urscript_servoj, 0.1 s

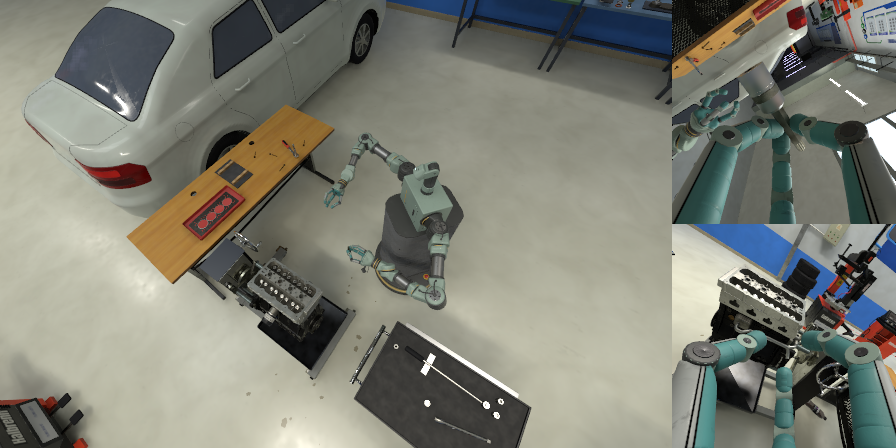R joints 92 70 -102 123 -4 -14 -172, 557 -194 1065, 74 66 -14, 67 -75 0, 40, tips 0 -28 147, 24 14 147, -25 14 147. L joints 95 68 -111 129 -49 -23 53, 517 143 1075, 67 -74 0, 74 67 0, 3, tips 0 14 145, 5 -6 143, -4 -6 145. Torso joints 321. Base. Camera 645 786 2515, -6 -50 -87, -96 26 -9
servoj([1.6091, 1.2239, -1.7788, 2.1554, -0.0769, -0.2379, -3.0011]) # right
rq_move(183) # right
set_thumb([0.000, -0.028, 0.147]) # right
set_index([0.024, 0.014, 0.147]) # right
set_middle([-0.025, 0.014, 0.147]) # right
servoj([1.6523, 1.1876, -1.9375, 2.2531, -0.8510, -0.4001, 0.9175]) # left
rq_move(249) # left
set_thumb([0.000, 0.014, 0.145]) # left
set_index([0.005, -0.006, 0.143]) # left
set_middle([-0.004, -0.006, 0.145]) # left
set_torso([0.321])
set_base([0.000, 0.000, 0.0000])

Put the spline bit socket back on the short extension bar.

servoj([1.6127, 1.2209, -1.7820, 2.1572, -0.0730, -0.2440, -3.0013]) # right
rq_move(184) # right
set_middle([-0.025, 0.014, 0.146]) # right
servoj([1.6484, 1.1910, -1.9331, 2.2517, -0.8599, -0.3963, 0.9233]) # left
rq_move(190) # left
set_thumb([0.000, -0.016, 0.124]) # left
set_index([-0.026, 0.015, 0.111]) # left
set_middle([0.028, 0.016, 0.109]) # left
set_base([-0.002, -0.029, -0.0420])
